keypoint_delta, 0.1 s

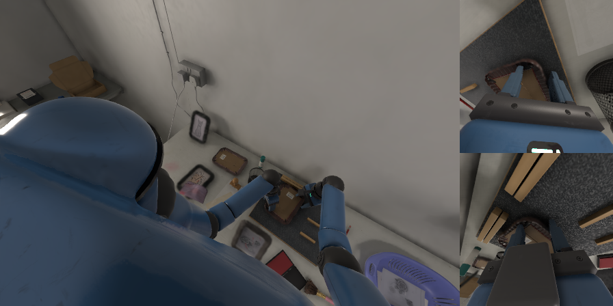R 363 860 322, -22 97 8, 25 13 -96, 51. L 197 862 309, 13 99 -11, -25 14 96, 53. Base. Camera 1746, 0 81 58, 100 0 0

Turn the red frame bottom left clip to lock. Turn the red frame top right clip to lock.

R497500503502501495499500504 L503499497503500495499501504 B500500500
